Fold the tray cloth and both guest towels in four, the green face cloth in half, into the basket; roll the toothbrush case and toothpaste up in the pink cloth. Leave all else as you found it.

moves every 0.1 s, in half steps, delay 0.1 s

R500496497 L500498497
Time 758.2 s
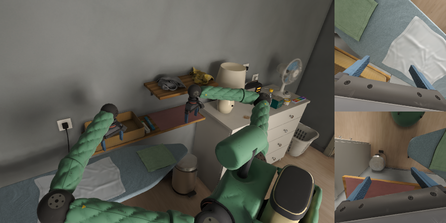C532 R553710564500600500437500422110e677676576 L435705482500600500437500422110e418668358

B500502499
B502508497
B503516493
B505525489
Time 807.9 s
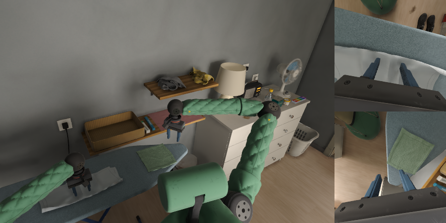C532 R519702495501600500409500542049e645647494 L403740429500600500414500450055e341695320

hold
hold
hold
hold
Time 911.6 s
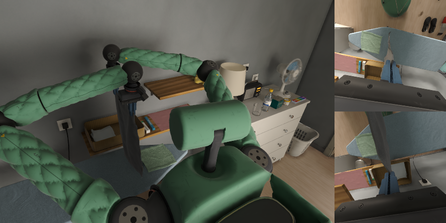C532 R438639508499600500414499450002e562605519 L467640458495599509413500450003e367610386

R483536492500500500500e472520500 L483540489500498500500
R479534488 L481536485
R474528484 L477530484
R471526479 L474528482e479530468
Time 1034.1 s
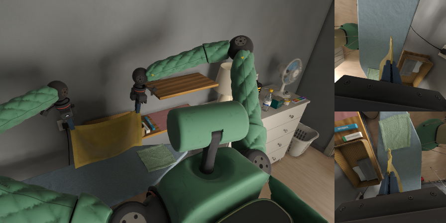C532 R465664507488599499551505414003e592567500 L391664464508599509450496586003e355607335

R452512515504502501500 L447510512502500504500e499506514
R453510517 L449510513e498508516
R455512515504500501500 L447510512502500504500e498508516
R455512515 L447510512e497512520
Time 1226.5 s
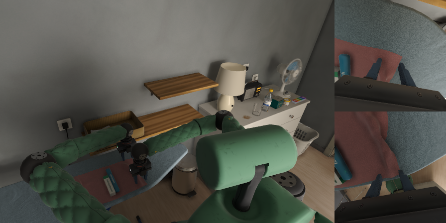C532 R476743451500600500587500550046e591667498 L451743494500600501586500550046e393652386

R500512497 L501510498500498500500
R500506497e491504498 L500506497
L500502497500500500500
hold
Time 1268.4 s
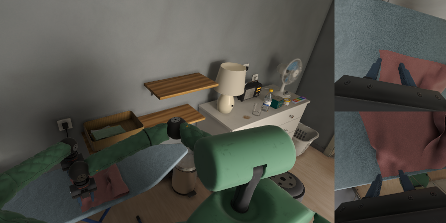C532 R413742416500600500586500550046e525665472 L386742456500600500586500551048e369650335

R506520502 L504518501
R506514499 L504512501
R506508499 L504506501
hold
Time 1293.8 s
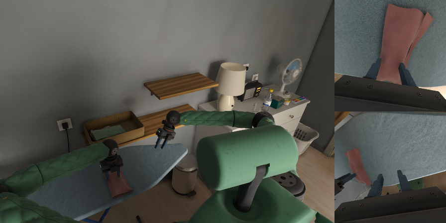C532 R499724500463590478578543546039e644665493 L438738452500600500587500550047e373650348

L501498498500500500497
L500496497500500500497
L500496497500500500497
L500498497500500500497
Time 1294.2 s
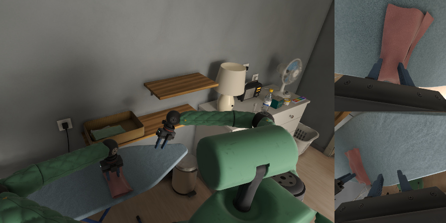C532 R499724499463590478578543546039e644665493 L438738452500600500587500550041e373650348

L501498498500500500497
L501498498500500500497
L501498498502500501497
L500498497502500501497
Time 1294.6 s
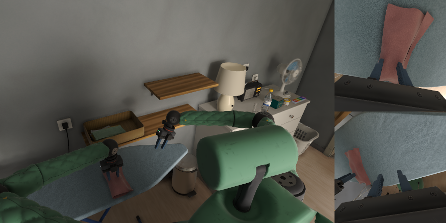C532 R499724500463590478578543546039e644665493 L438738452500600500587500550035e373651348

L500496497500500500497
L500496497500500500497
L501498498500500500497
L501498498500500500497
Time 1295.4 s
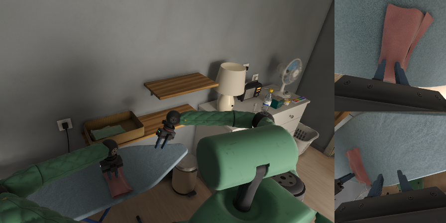C532 R499724499463590478578543546039e644665493 L438738452500600501587499550023e373651348

L501498498500500500497
L500498497500500500497
L500498497500500500497
L500498497500500500497
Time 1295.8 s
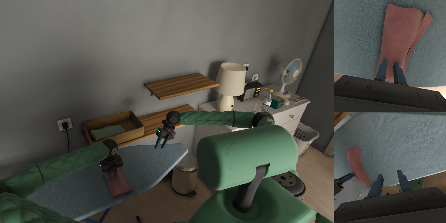C532 R499724500463590478578543546039e644665493 L438738452501600501587499550017e373651348

L501498498500500500497
L501496498500500500497
L500496497500500500497
L500498497500500500497
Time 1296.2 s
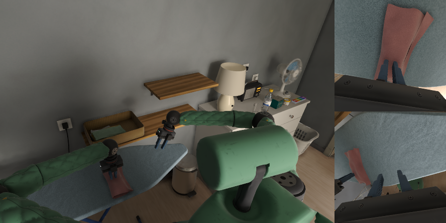C532 R499724500463590478578543546039e644665493 L438738452501600500587499550011e373651348

L500498497500500500497
hold
L501496498502500501540
L501496498502500501540
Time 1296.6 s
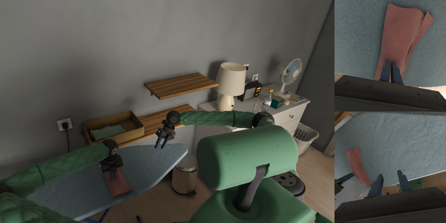C532 R499724500463590478578543546039e644665493 L438738452500600500587499550006e373651348

L503494500500500500540
L503494500497498500540
L504496501499498502540
L506498499500500500540
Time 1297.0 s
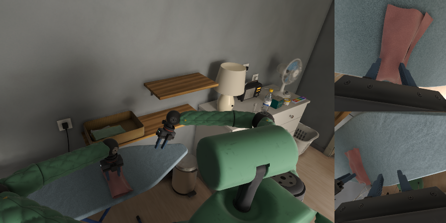C532 R499724499463590478578543546039e644665493 L439738453500600500586500551060e373650348

L504500498
L503502500
L501506498
L501508498
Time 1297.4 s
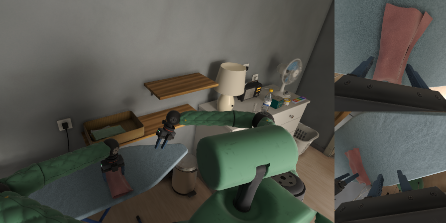C532 R499724499463590478578543546039e644665493 L439738453500600500586500550089e373651349

L501512498
L501512498
L500514497
L500514497
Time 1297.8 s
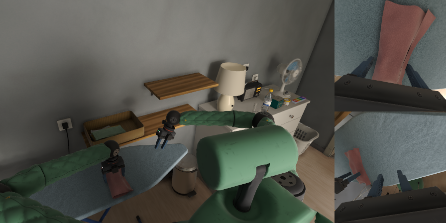C532 R499724500463590478578543546039e644665493 L439741453500600500586500551089e374652350

L500514497
L501512498
L501512498
L500510497e504508511
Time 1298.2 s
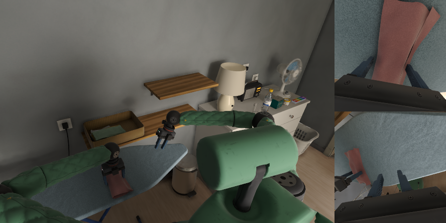C532 R499724499463590478578543546039e644665493 L439745453500600500586500550089e374654350

L501508496e504504511
L501508496
L500506497
L500504497
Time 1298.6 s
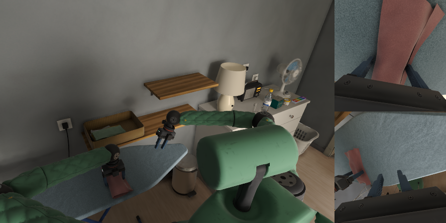C532 R499724500463590478578543546039e644664493 L439747453500600500586500550089e374655351

L501502498
hold
hold
L500498497500500500495
hold
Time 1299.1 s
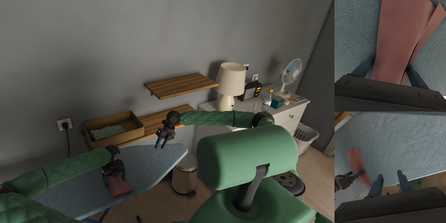C532 R499724500463590478578543546039e644664493 L440748453500600500586500550089e374655351

L501498498
L503496500502500501495
L504496501
L504498501500500500495
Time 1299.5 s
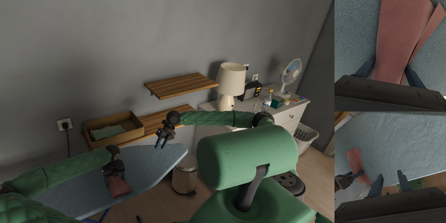C532 R499724500463590478578543546039e644664493 L440748453500600500586500551079e374655351

L503498500
L501498498500500500495
hold
L501496498500500500495
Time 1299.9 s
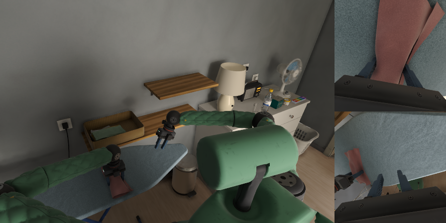C532 R499724500463590478578543546039e644664493 L440748454500600500586500551069e374655352

hold
L500498497500500500495
hold
L500498497500500500495
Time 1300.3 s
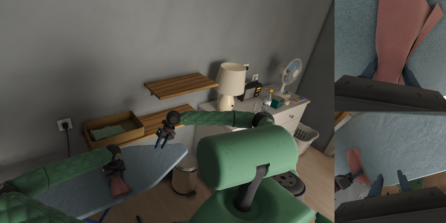C532 R499724500463590478578543546039e644664493 L440748454500600500586500551062e375655352

hold
hold
L501500498
L501500498501500498495
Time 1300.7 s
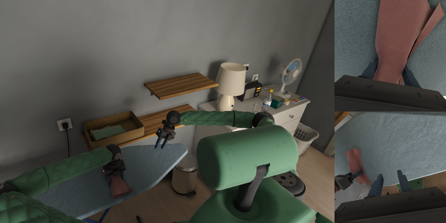C532 R499724500463590478578543546039e644665493 L440748454499600500586501551061e375655352

hold
hold
hold
hold
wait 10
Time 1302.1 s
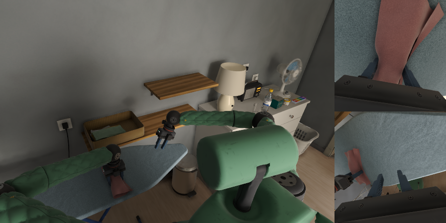C532 R499724500463590478578543546039e644665493 L440748454500600500586500551061e375655352

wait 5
L500500497500500500510
L500500497500500500505
L501500498
hold
hold
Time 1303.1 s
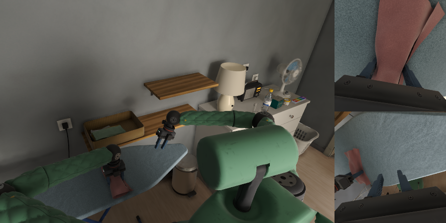C532 R499724500463590478578543546039e644665493 L440748454500600499586501551066e375655352

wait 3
L500500497
L500502497
hold
L501500498
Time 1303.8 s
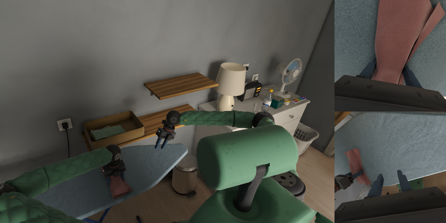C532 R499724500463590478578543546039e644664493 L440749454500600500586500551066e375656352

L501500498503500500505
L503502500
L503502500500500500511
L506500499
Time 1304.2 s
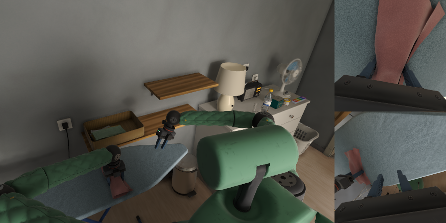C532 R499724499463590478578543546039e644664493 L441749454500600501586500551069e374656352

L506500499499500502505
L504502501
L504502501500500500506
L506500499
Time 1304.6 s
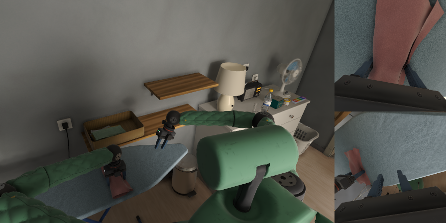C532 R499724500463590478578543546039e644665493 L441749454500600500586500551081e375656353

L506500499500500500505
L506500499
L504500501
hold
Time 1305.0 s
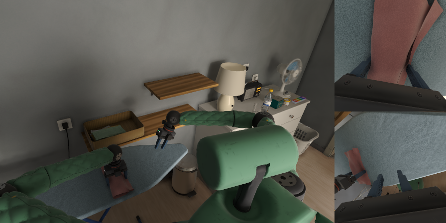C532 R499724500463590478578543546039e644665493 L442749455500600500586499551091e375656353

hold
hold
L501490498499500502500
L502482497
L501474498
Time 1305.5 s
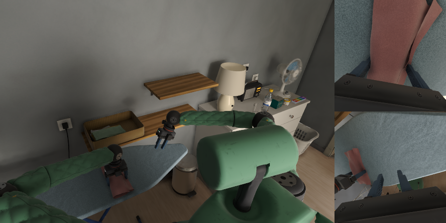C532 R499724500463590478578543546039e644665493 L442748455500600500586500550092e375656354

L500470497
L497470495
L493474492499500502496
L487478490
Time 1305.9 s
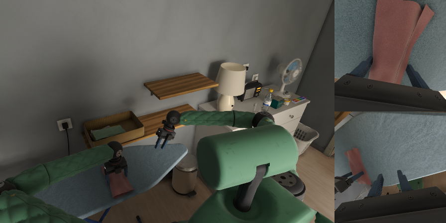C532 R499724500463590478578543546039e644664493 L442743455500600500586500551092e375654353

L483484486500500500496
L481490485
L483496486
L489498491
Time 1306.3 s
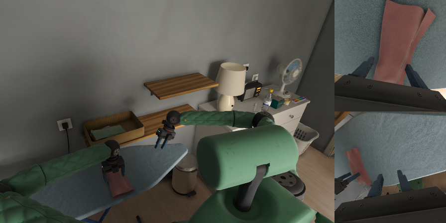C532 R499724500463590478578543546039e644664493 L439740453499600499586501551086e373652349

L495498496
hold
hold
hold
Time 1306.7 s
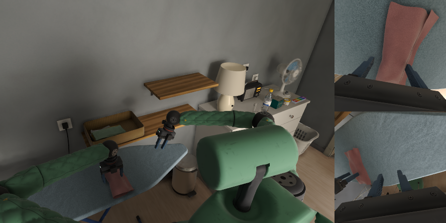C532 R499724500463590478578543546039e644664493 L438740452499600499586501550086e373652348

L500502497
L500508497503500500500
L500510497
L501508498
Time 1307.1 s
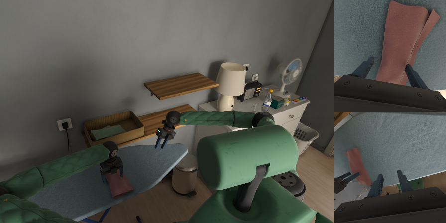C532 R499724499463590478578543546039e644664493 L438741452499600500586500550086e373653348

L501508498e506506515
L501508498e506506515
L501508498e506510515
L501510498e506514515
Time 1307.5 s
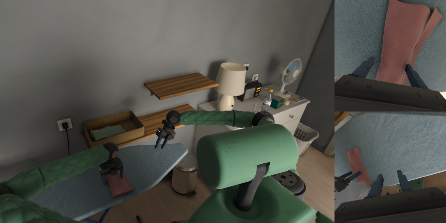C532 R499724500463590478578543546039e644664493 L438744452500600500586500551086e373653348

L501508498e506510515
L501508498
L501508498
L501508498
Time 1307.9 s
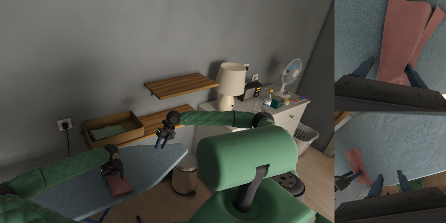C532 R499724500463590478578543546039e644665493 L438746452500600500586500551087e373655349

L501506498
L501506496
hold
hold
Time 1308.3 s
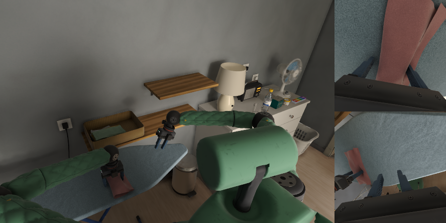C532 R499724500463590478578543546039e644665493 L438748452500600500586500551087e373655349

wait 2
L503498500498500499495
L506498502
L508498503500500500495
L506498502
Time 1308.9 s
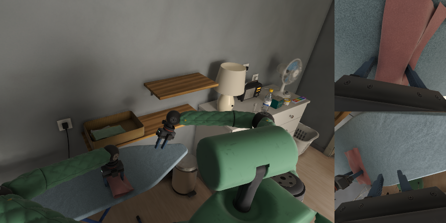C532 R499724500463590478578543546039e644665493 L439748453500600500586500551078e374656350

L504498501500500500495
L504498501
L506498499500500500495
hold
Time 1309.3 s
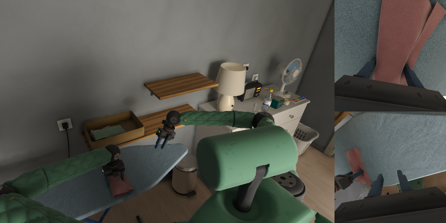C532 R499724499463590478578543546039e644665493 L440748454500600500586500551068e374656351

L503498500500500500495
hold
L500498497500500500495
L500498497
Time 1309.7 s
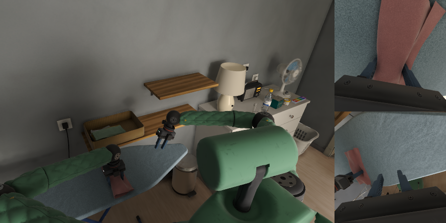C532 R499724500463590478578543546039e644665493 L440748454500600500586500551061e374656352

L500500497500500500495
hold
hold
hold
L501500498501500498495
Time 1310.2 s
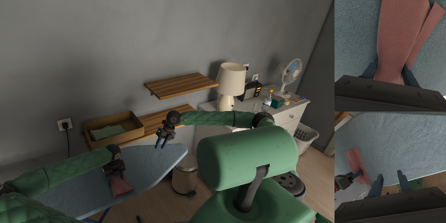C532 R499724500463590478578543546039e644665493 L440748454500600499586500551060e374656352

hold
hold
hold
L500500497500500500505
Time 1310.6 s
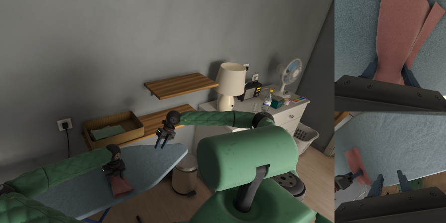C532 R499724499463590478578543546039e644665493 L440748454500600500586500550061e374656352

hold
L502506497500500500505
hold
L500508497500500497500
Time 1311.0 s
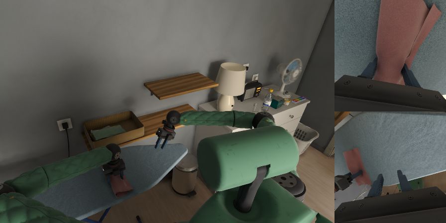C532 R499724499463590478578543546039e644665493 L440747454499600500586501551062e375655352

L500508497
hold
hold
hold
hold
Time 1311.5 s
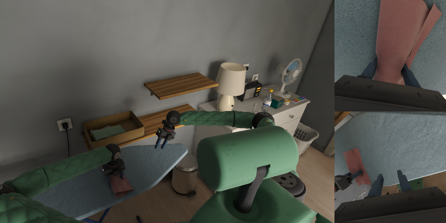C532 R499724499463590478578543546039e644665493 L440747454500600500586500551062e374656352

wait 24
L502506497
hold
L502504497
hold
